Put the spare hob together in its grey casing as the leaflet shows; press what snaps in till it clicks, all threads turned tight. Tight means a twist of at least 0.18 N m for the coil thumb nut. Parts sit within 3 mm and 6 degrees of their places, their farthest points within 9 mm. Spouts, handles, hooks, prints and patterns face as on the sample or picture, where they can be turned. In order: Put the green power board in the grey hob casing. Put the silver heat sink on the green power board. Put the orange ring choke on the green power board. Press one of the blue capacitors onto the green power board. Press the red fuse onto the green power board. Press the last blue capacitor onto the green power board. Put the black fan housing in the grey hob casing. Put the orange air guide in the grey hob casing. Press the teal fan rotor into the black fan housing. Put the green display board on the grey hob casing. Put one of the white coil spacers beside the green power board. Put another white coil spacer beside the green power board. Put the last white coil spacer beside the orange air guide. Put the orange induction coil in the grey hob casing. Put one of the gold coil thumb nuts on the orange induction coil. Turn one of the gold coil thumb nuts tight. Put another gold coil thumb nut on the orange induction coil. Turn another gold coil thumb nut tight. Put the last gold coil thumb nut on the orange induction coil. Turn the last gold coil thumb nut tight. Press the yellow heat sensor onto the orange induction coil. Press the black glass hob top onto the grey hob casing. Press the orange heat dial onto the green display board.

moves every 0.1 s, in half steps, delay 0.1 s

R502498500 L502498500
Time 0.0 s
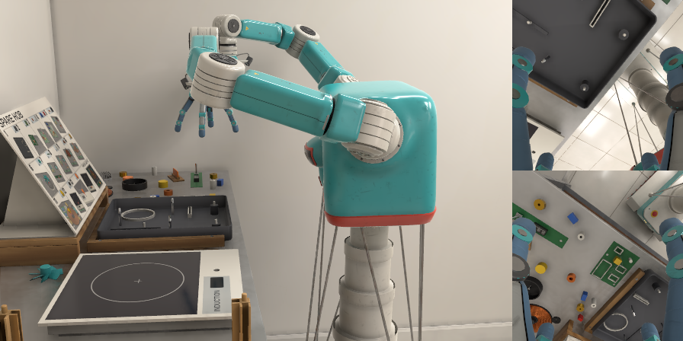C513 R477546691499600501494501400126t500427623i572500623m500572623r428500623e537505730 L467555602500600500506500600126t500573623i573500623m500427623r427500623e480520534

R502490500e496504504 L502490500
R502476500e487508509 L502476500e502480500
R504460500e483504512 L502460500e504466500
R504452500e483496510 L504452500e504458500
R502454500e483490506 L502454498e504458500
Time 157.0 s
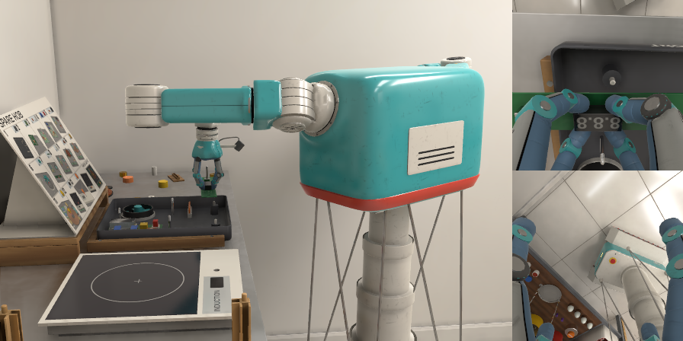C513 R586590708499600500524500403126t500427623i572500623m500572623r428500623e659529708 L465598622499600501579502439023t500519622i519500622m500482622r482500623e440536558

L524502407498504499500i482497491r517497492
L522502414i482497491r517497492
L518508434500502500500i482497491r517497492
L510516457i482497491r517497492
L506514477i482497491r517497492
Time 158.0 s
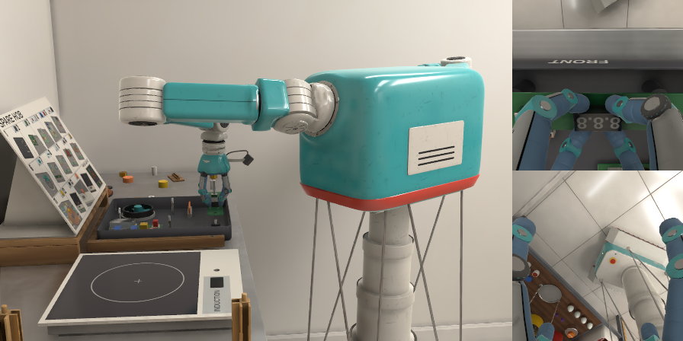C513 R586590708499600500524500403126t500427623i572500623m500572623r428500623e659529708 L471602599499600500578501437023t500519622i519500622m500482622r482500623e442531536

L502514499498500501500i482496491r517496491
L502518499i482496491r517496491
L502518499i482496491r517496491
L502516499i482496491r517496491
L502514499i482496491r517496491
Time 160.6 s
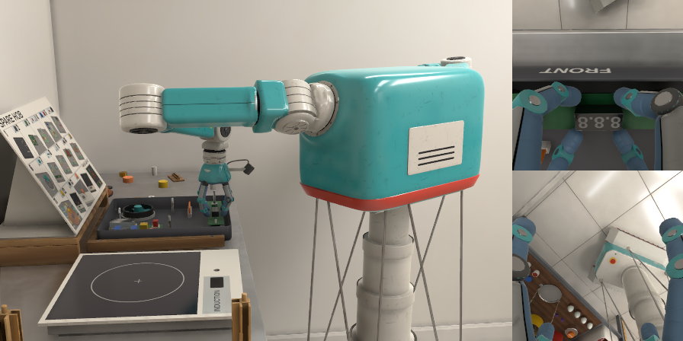C513 R586590708499600500524500403126t500427623i572500623m500572623r428500623e659529708 L471608600499600499578501437043t500528623i528500623m500471623r471500623e442535538

L502470499
L502472499
hold
L499494498
hold
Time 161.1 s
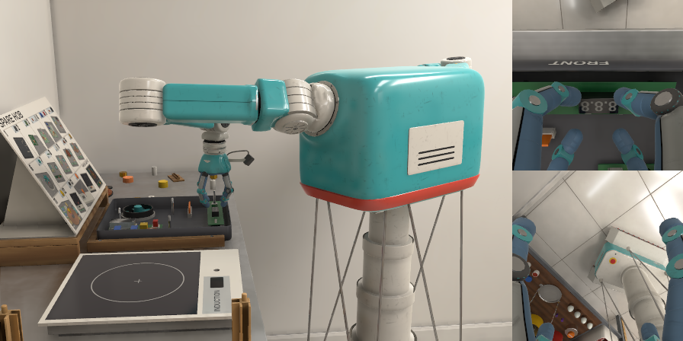C513 R586590708499600500524500403126t500427623i572500623m500572623r428500623e659529708 L472602600498600500578501437043t500528623i528500623m500471623r471500623e442532537

hold
L487480506t500497500i496500500m500504500r504500500
L467466514t500496500r505500500e503476497
L443470525500496500500t500496500i495500500m500504500r505500500e501480504
L427482535499492498500t500496500i495500500m500505500r505500500
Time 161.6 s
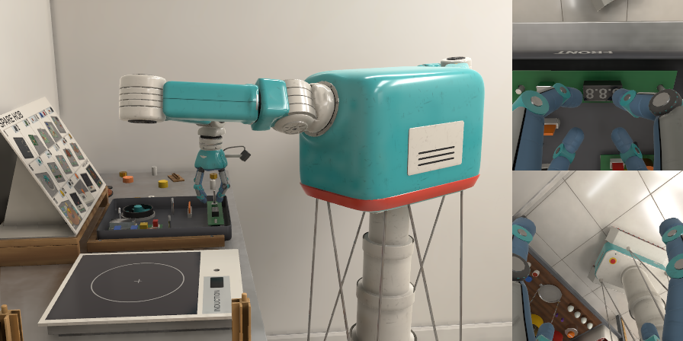C513 R586590708499600500524500403126t500427623i572500623m500572623r428500623e659529708 L468599601499600499578501437038t500526623i526500623m500474623r474500623e442529536

L427490535500492500500t500499500i498500500m500502500r502500500
L435498532500492500500t500495498i492500497m500508497r508500497
L432496544500490500500t500499500i497500499m500503499r503500499
L425498556500488500500t500494498i491500497m500509497r509500497
L425498569502488501500t500501502i503500502m500498502r498500502
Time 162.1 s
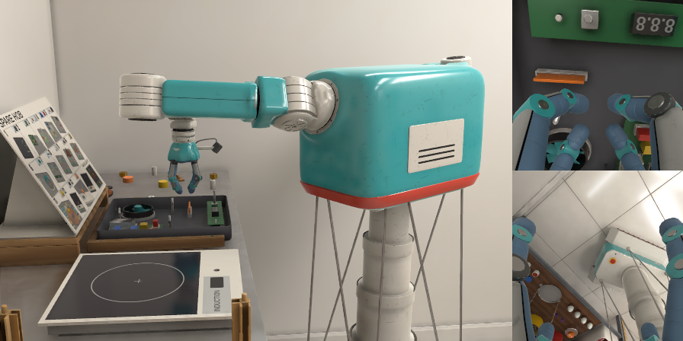C513 R586590708499600500524500403126t500427623i572500623m500572623r428500623e659528708 L449597611500600499583500444026t500520622i519500621m500480621r481500622e441530541

L427498578501486502500t500498499i497500499m500503499r504500499
L432498587501486502500t500503501i505500502m500496502r495500502
L441500589500488500500
L448498591501490502500t500502501
L455496587501490502500
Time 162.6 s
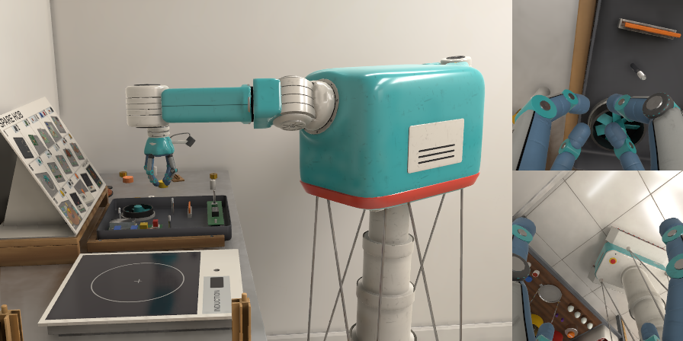C513 R586590708499600500524500403126t500427623i572500623m500572623r428500623e659528708 L430597632501600499589499454027t500521622i519500623m500480623r481500623e440537562

L466496569501492502500
L476498545501494502500
L488498522
hold
hold
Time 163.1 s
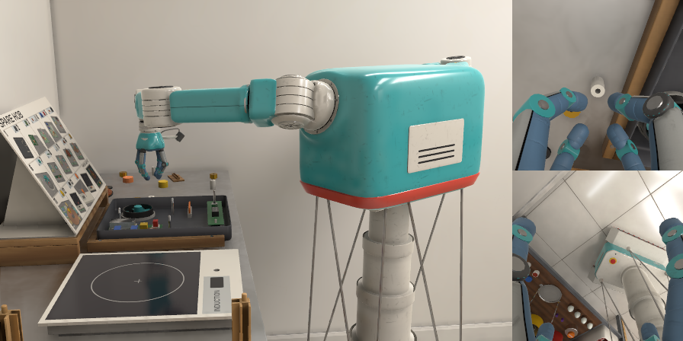C513 R586590708499600500524500403126t500427623i572500623m500572623r428500623e659528708 L422597648500600499591500459029t500521623i521500623m500479623r479500623e445539580

L499496498
hold
L499500498
L499512498
L499528496
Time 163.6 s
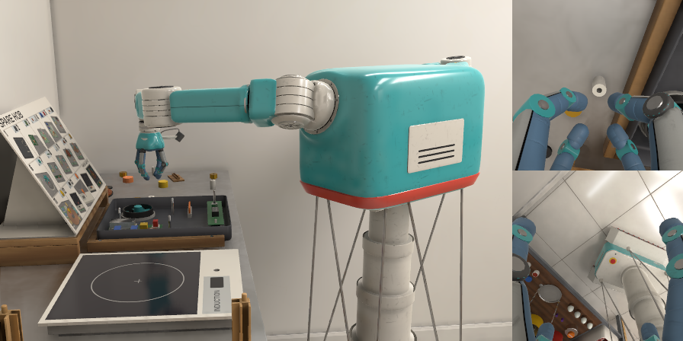C513 R586590708499600500524500403126t500427623i572500623m500572623r428500623e659528708 L422597648500600499591500459029t500521623i521500623m500479623r479500623e445539580

L498544494
L496552493502500499500
L496548495
L499538496
L502528499
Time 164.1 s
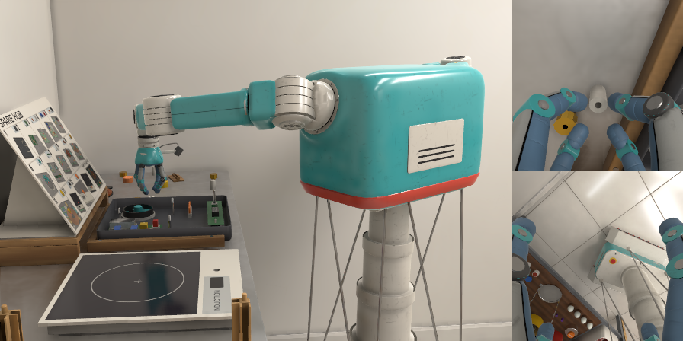C513 R586590708499600500524500403126t500427623i572500623m500572623r428500623e659528708 L421609647500600500591500459029t500521623i521500623m500479623r479500623e445545580

L502520499
L501510498
hold
hold
hold
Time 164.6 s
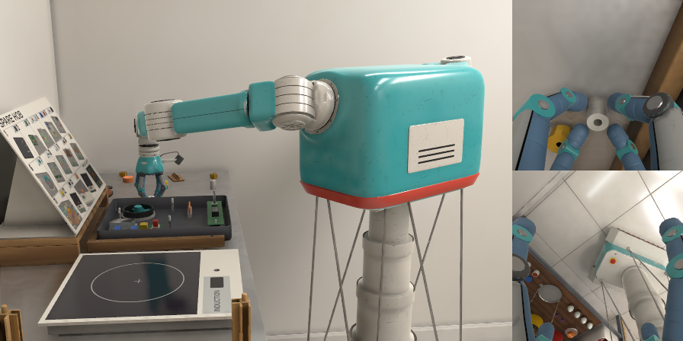C513 R586590708499600500524500403126t500427623i572500623m500572623r428500623e659528708 L421614647500600500591500459029t500521623i521500623m500479623r479500623e446548581

hold
Lt500496500i496500500m500504500r504500500
Li495500500m500505500r505500500
Lt500495500i495500500m500505500r505500500
Lt500495500i495500500m500505500r506500500
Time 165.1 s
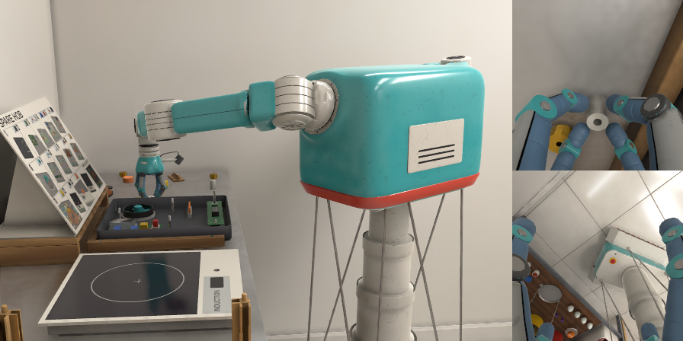C513 R586590708499600500524500403126t500427623i572500623m500572623r428500623e659528708 L421614647500600500591500459023t500519623i519500623m500482623r481500623e446548581

Lt500495500i495500500m500505500r505500500
Lt500495500i495500500m500505500r506500500
Lt500501500i499500500m500501500r506500500
Lt500496497i492500496m500508496r508500496
Lt500490494i485500491m500515491r514500491
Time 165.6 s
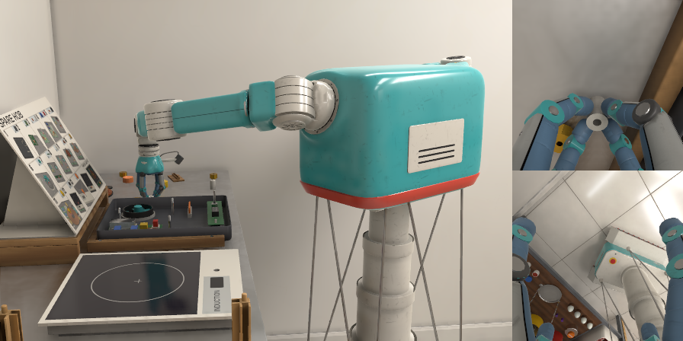C513 R586590708499600500524500403126t500427623i572500623m500572623r428500623e659528708 L421614647500600500591500459015t500514624i515500624m500486624r486500625e446547581

Lt500486492i479500487m500520488r519500487
Lt500487493i480500488
Li481500489
hold
hold
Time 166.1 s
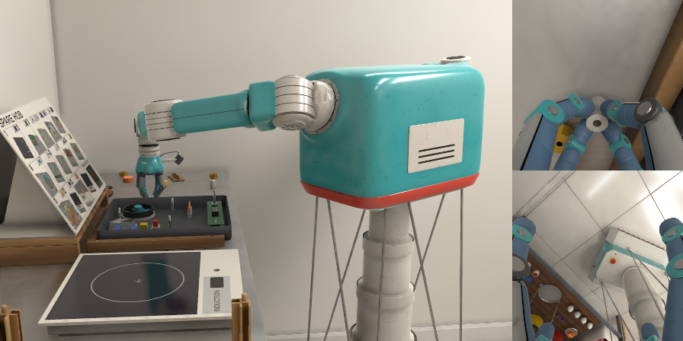C513 R586590708499600500524500403126t500427623i572500623m500572623r428500623e659528708 L421614647500600500591500459012t500513622i513500623m500487623r488500623e446547581

L500480500
L501460498
L503438491
L507426481
L515426458
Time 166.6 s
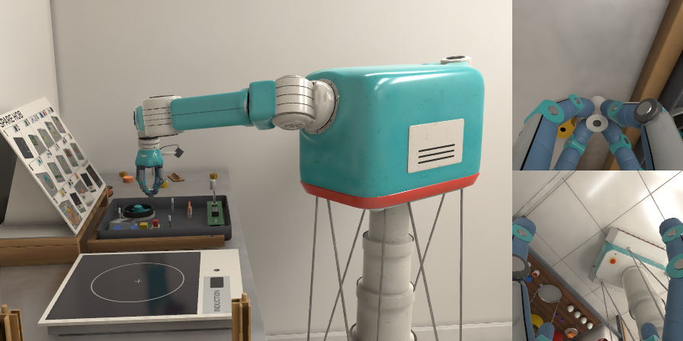C513 R586590708499600500524500403126t500427623i572500623m500572623r428500623e659528708 L421607647500600500591500459012t500513622i513500623m500487623r488500623e445544579

L523436437
L530460414
L535478402
L536490397
L538496397
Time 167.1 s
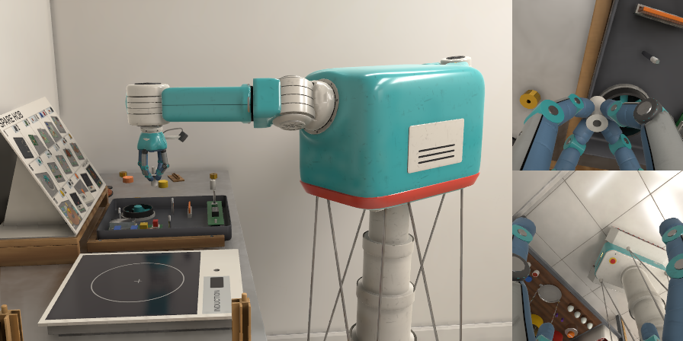C513 R586590708499600500524500403126t500427623i572500623m500572623r428500623e659528708 L427593629499600500591501459012t500513622i513500623m500487623r488500623e440535558

L540498396
L538498397
L538496397
L537496399
L534498406
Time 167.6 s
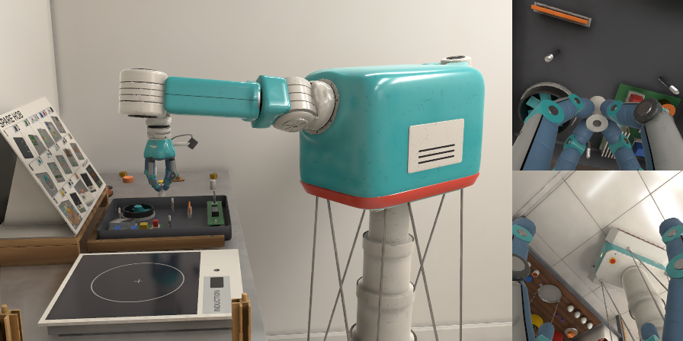C513 R586590708499600500524500403126t500427623i572500623m500572623r428500623e659528708 L437593601499600500591501459012t500513622i513500623m500487623r488500623e444526531

L530502418
L521510444
L512516465
L506512484
hold
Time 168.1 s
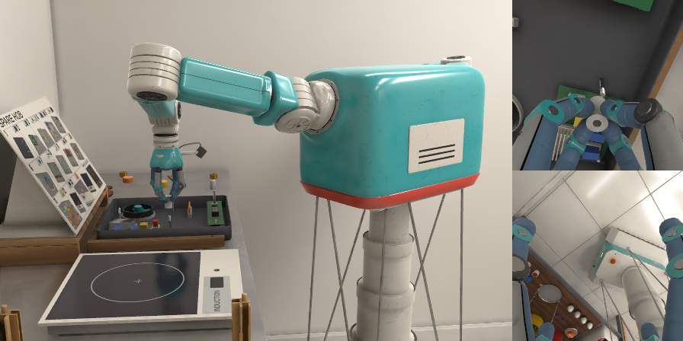C513 R586590708499600500524500403126t500427623i572500623m500572623r428500623e659528708 L444596583499600500591501459012t500513622i513500623m500487623r488500623e452515516

hold
hold
L500508500
L501520498501500502500
L501522498
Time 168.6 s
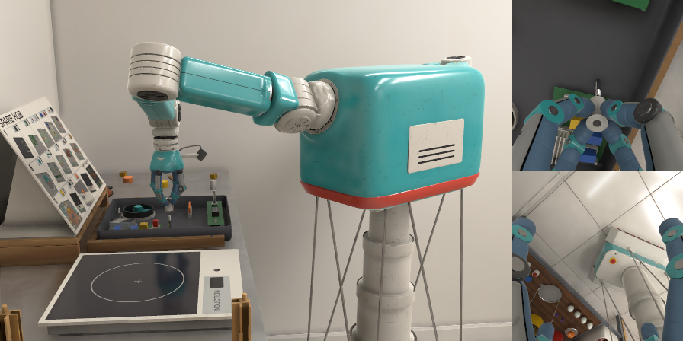C513 R586590708499600500524500403126t500427623i572500623m500572623r428500623e659528708 L444597582499600500591501459012t500513622i513500623m500487623r488500623e452516516

L501514498
L499506498
hold
hold
Lt500488494i481501488m501519489r518501489
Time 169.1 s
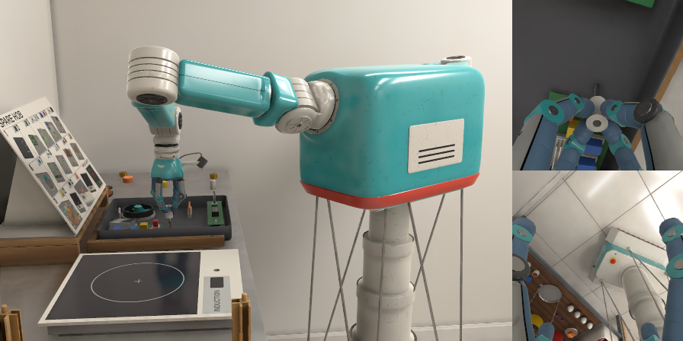C513 R586590708499600500524500403126t500427623i572500623m500572623r428500623e659528708 L444601582499600500591501459012t500513622i513500623m500487623r488500623e451517517

L500500500i481501488m501519489r518501489
L500510500i481501489m501519489r518501489
L502522499i481501489m501518489r518501489
L502528499i481501489m501518489r518501489
L499530498i481501489m501518489r518501489
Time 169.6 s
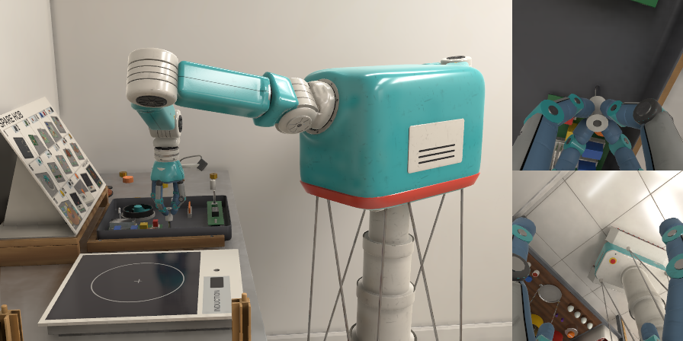C513 R586590708499600500524500403126t500427623i572500623m500572623r428500623e659528708 L444604582499600500591501459012t500513622i513500623m500487623r488500623e451519518

L499528498i481501489m501518490r518501489
L502526499i481501489m502518490r518501489
L500520500i481501489m502518490r518501489
L500514500i481501489m502518489r518501489
Li481501489m502518489r518501489
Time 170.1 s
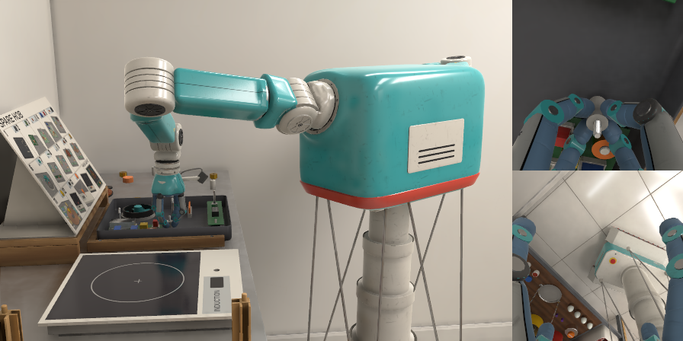C513 R586590708499600500524500403126t500427623i572500623m500572623r428500623e659528708 L444611582499600500591501459012t500513623i513500623m500487623r488500623e449523519

Li481501489m502518489r519501489
Li481501489m502518490r519501489
Li481501489m502518490r518501489
Lt500491495i485501492m501514493r514501492
Lt500497499i495500498m500505498r505500498
Lt500501500i501500500m500499500r499500500
Lt500502500i502500500m500498500r498500500
Lt500503500i503500500m500497500r497500500
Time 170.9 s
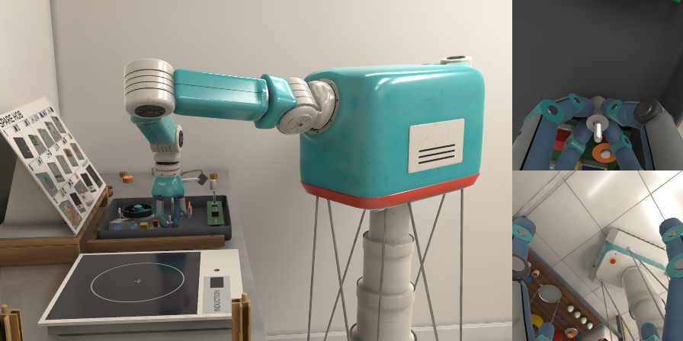C513 R586590708499600500524500403126t500427623i572500623m500572623r428500623e659528708 L444612582498600500591501459014t500514623i514500623m500486623r487500623e449523519

Lt500504500i504500500m500496500r496500500
Lt500505500i505500500m500495500r494500500
L501496498
Lm500497500
hold
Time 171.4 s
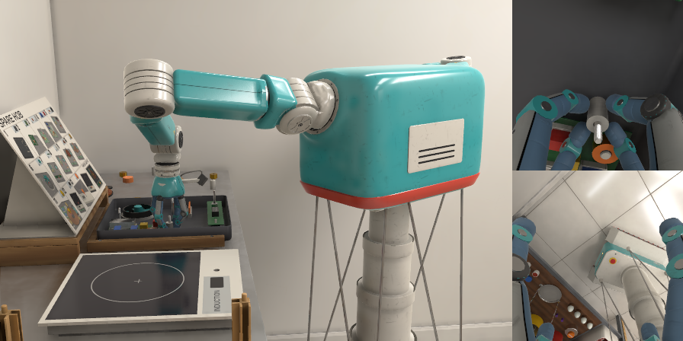C513 R586590708499600500524500403126t500427623i572500623m500572623r428500623e659528708 L444612582498600500591501459025t500520623i519500623m500481623r481500623e449523519

hold
hold
L500494500
L500484500
L500472500
L502460499
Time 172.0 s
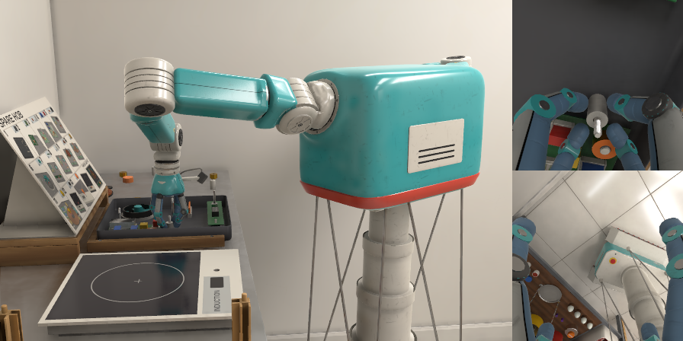C513 R586590708499600500524500403126t500427623i572500623m500572623r428500623e659528708 L444610582498600500591501459027t500520623i520500623m500480623r479500623e449523519

L502452499
L499446498500496500500
L499444498500490500500
L500458500499484498500
L500478500499480496500
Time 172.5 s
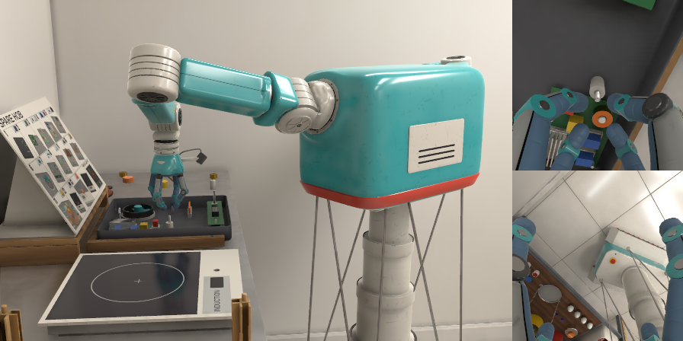C513 R586590708499600500524500403126t500427623i572500623m500572623r428500623e659528708 L444597582498600500593501464027t500520623i520500623m500480623r479500623e452516516

hold
L499496498
L501496498500498500500
hold
L500498500
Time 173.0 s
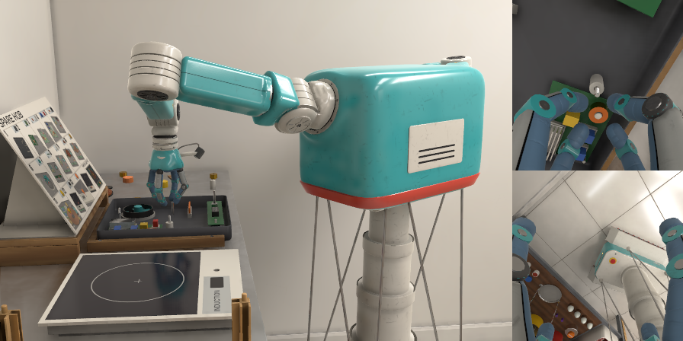C513 R586590708499600500524500403126t500427623i572500623m500572623r428500623e659528708 L444596582500600500596500471027t500520623i520500623m500480623r479500623e452515516

B501500499
B508500492
B520500478
R499500504 B534499461
L499500509 B545498447
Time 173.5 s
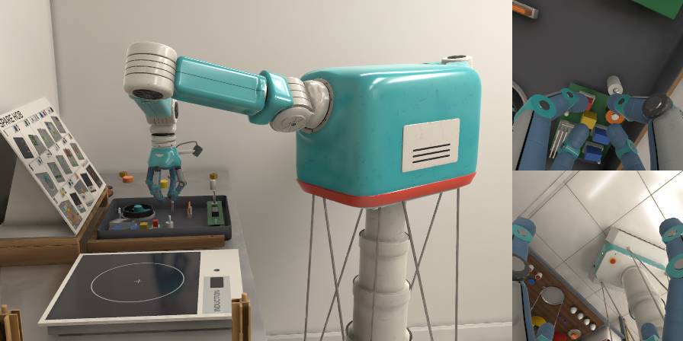C513 R588589712499600500521500402126t500427623i572500623m500572623r428500623e660528709 L441596591500600500595500468027t500520623i520500623m500480623r479500623e449515522

R501500502 B554498437
L501498502500502500500 B559496433
R501500502 B560495434
B556494439
L501498497 B549493454
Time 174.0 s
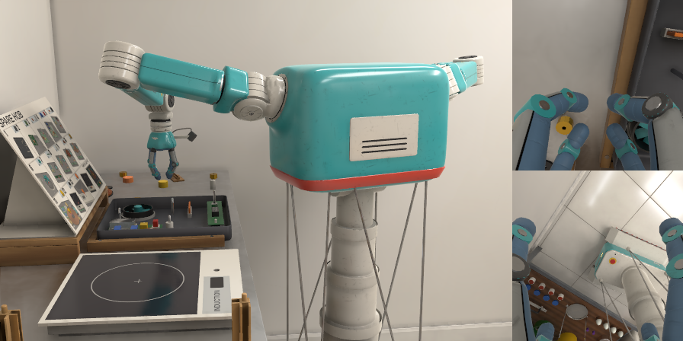C513 R603590732499600500496500400126t500427623i572500623m500572623r428500623e671528712 L431596652500600500583500445027t500520623i520500623m500480623r479500623e423516579

L499498496 B539491476
R499496498 B526490496
R499494496 L500496490
hold
hold
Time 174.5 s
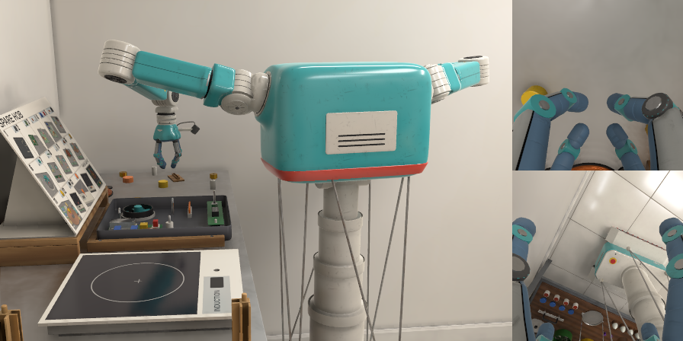C513 R607590743499600500488500401126t500427623i572500623m500572623r428500623e676528714 L429596677500600499579499438027t500520623i520500623m500480623r479500623e413515614

hold
L499498506500498500500
hold
hold
hold
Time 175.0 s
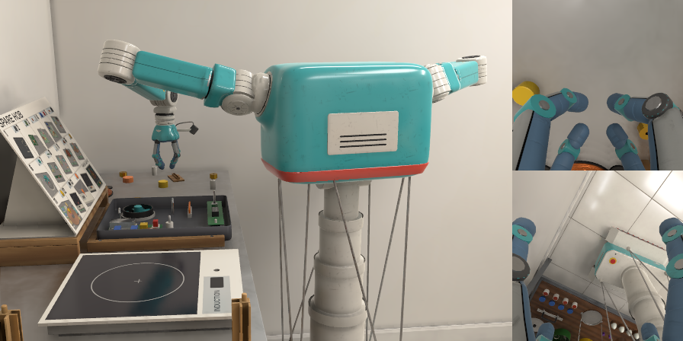C513 R607590743499600500488500401126t500427623i572500623m500572623r428500623e675528717 L429596676500600500579500439027t500520623i520500623m500480623r479500623e413515612

hold
L493498521500498500500t500501500i501500500m500499500 B500500500
L484498545500496500500
L475500575500492500500
L467500591500490500500
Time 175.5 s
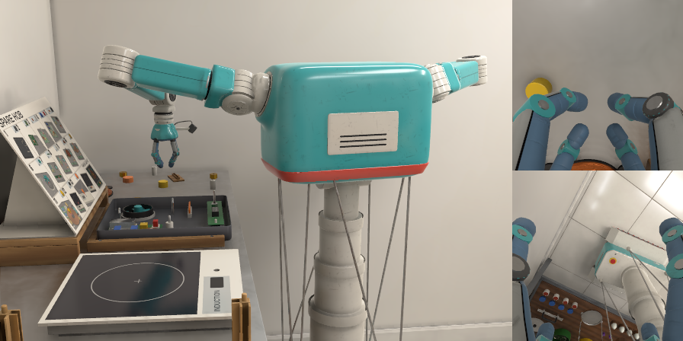C513 R607590743499600500488500401126t500427623i572500623m500572623r428500623e675528717 L427596683500600500580499441028t500521623i521500623m500479623r479500623e412518615

L466498600501490502500
L465500603501490502500
L465500605500488500500
L465500603500488500500
L465498603501490502500
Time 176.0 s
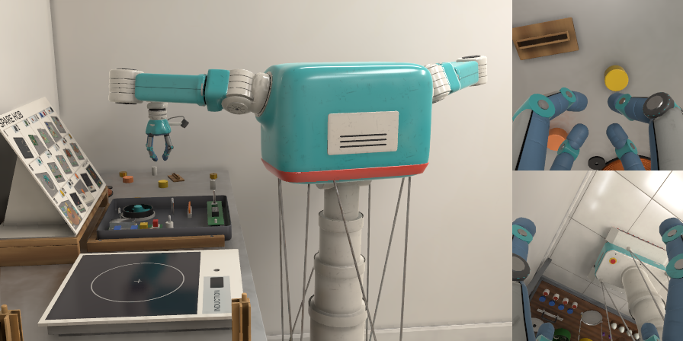C513 R607590743499600500488500401126t500427623i572500623m500572623r428500623e675528716 L417596711501600499586499449029t500521623i521500623m500479623r479500623e411533637

L464498601500490503500
L465500598500490503500
L465500593501490502500
L472498572501492502500
L481498547501494502500
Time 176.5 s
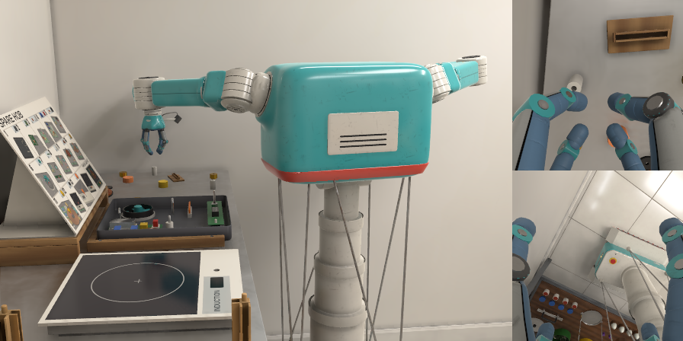C513 R607590743499600500488500401126t500427623i572500623m500572623r428500623e675528716 L408597737501600499590499457029t500521623i521500623m500479623r479500623e422540664

L490496523
L495496506
hold
L500498497501500502500
hold
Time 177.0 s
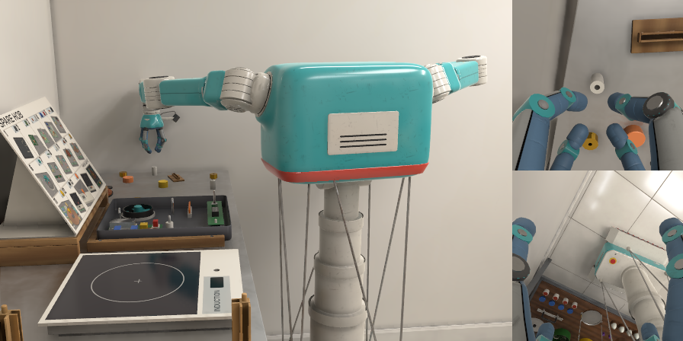C513 R607590743499600500488500401126t500427623i572500623m500572623r428500623e675528716 L406597742500600500591499459029t500521623i521500623m500479623r479500623e428540673

hold
L499512498
L500530500
L502546499
L502550499
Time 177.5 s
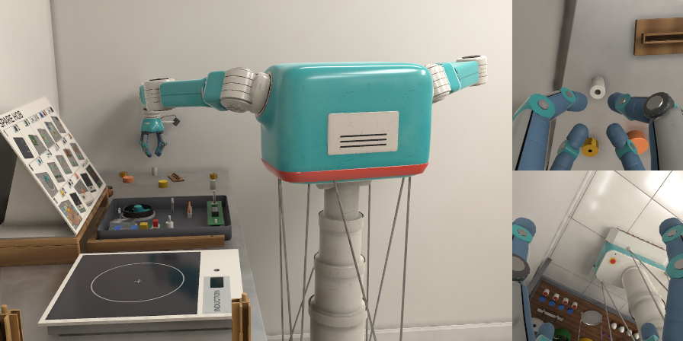C513 R607590743499600500488500401126t500427623i572500623m500572623r428500623e675528716 L406601742500600500591500459029t500521623i521500623m500479623r479500623e428542673

L502546499
L500540497
L499530498
L502520499
L502508499
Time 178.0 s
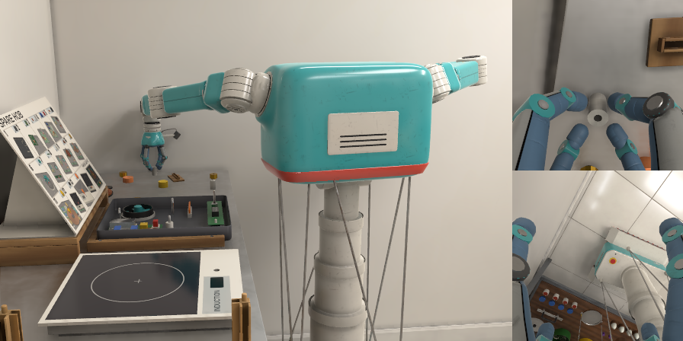C513 R607590743499600500488500401126t500427623i572500623m500572623r428500623e675528716 L406613742500600500591500459029t500521623i521500623m500479623r479500623e430548674

hold
hold
hold
hold
hold
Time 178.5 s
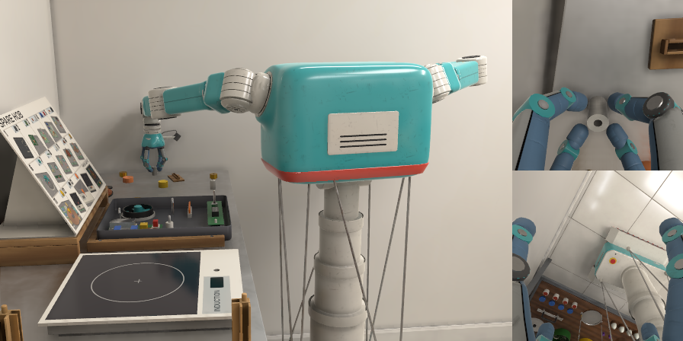C513 R607590743499600500488500401126t500427623i572500623m500572623r428500623e675528716 L406614742500600500591500459029t500521623i521500623m500479623r479500623e431549675

hold
hold
Lt500496500i495500500m500505500r505500500
hold
Lt500495500i495500500m500505500r505500500
Lt500496500i495500500m500505500r505500500
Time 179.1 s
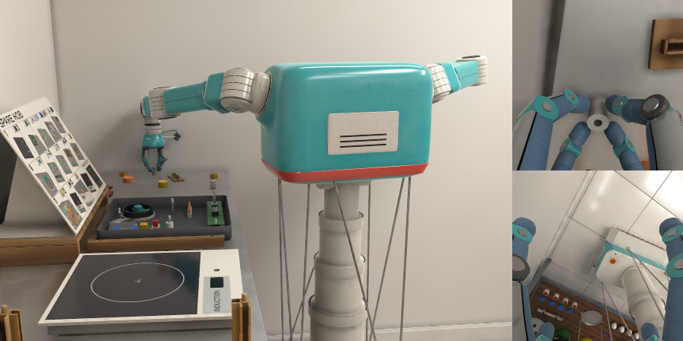C513 R607590743499600500488500401126t500427623i572500623m500572623r428500623e675528716 L406614742500600500591500459022t500518623i518500623m500482623r483500623e431549675

Lt500496500i495500500m500505500r505500500
Lt500496500i495500500m500505500r506500500
Lt500499500i499500499m500502499r502500499
L500496500t500495497i491500495m500508495r509500495
Lt500490494i484500491m500515491r516500490
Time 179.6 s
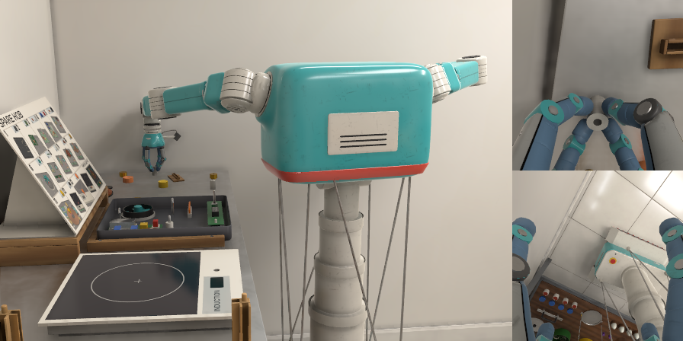C513 R607590743499600500488500401126t500427623i572500623m500572623r428500623e675528716 L406614742500600500591500459015t500515624i515500624m500486624r486500624e431549675

Lt500487492i480500488m500519488r520500487
Lt500488493m500518490r519500489
hold
Li481500489
hold
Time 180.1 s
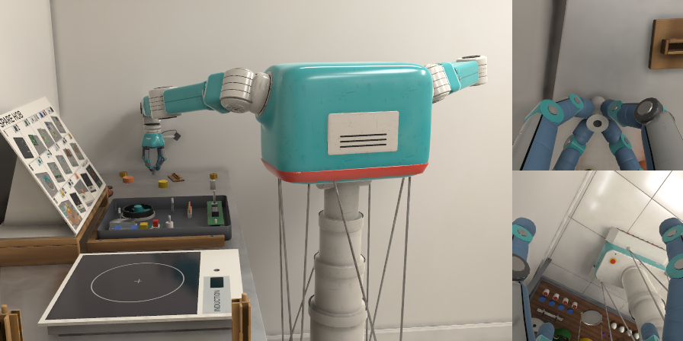C513 R607590743499600500488500401126t500427623i572500623m500572623r428500623e675528716 L406613742500600500591500459012t500513622i513500623m500487622r488500623e431549675

hold
L500480497
L500462497
L499440498
L499428498
L500432500500502500500
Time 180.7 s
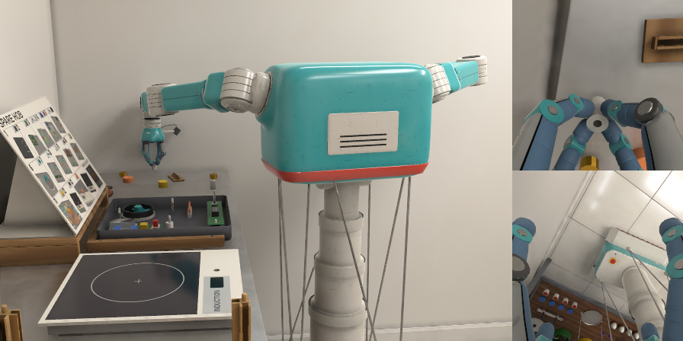C513 R607590743499600500488500401126t500427623i572500623m500572623r428500623e675528716 L406607742500600500591500459012t500513622i513500623m500487622r488500623e429545674

L500448497500504500500
L500470497500504500500
hold
L502496499
hold
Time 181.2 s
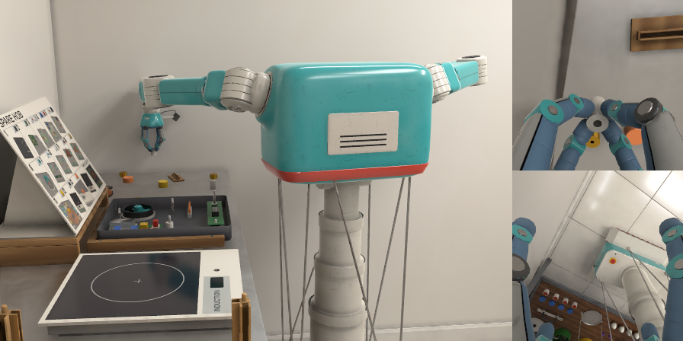C513 R607590743499600500488500401126t500427623i572500623m500572623r428500623e675528716 L406596742500600500590500457012t500513622i513500623m500487622r488500623e428540673

B499500501
B490500511
B476499528
L499494488 B462499543
R500492490 L499492488 B454501550
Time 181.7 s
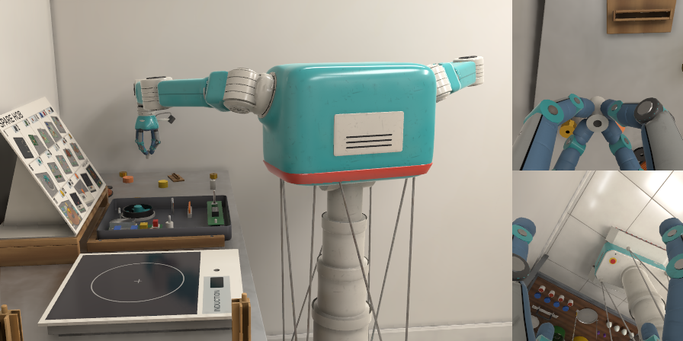C513 R603590739499600500494499400126t500427623i572500623m500572623r428500623e673528717 L403596727500600499593500462012t500513622i513500623m500487622r488500623e428540662

L501496497 B453502556
B460503555
R498500504 B474504545
hold
hold
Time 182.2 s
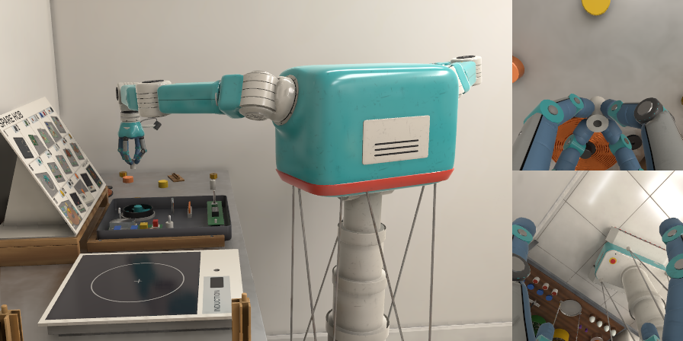C513 R596589725499600500506500400126t500427623i572500623m500572623r428500623e668528711 L399595687500600500597500474012t500513622i513500623m500487622r488500623e432540625

R499500503 L500502504
L507494501
R505494493
hold
hold
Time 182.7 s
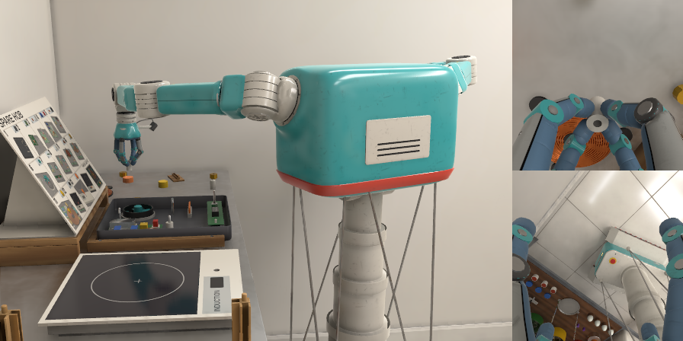C513 R594589725499600500509500400126t500427623i572500623m500572623r428500623e665528714 L397595684500600500597500476012t500513622i513500623m500487622r488500623e432540621

L500498500
hold
hold
L502488481 B500500500
L507480459500496500500
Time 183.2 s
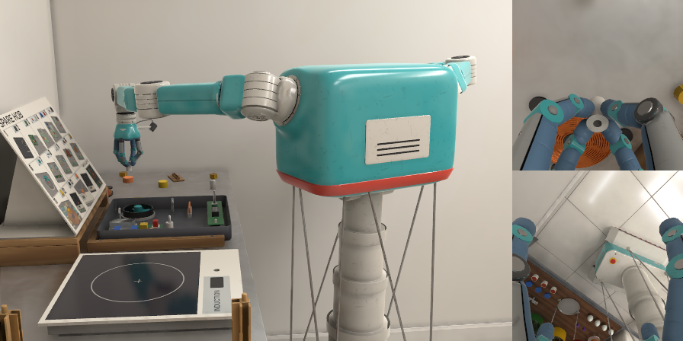C513 R593590726499600500509500400126t500427623i572500623m500572623r428500623e665528714 L397596684500600500597500476012t500513622i513500623m500487622r488500623e432540621

L509480431500484500500
L511490421500472500500
L512494414500468500500
L513496412500466500500
L512496414500466500500
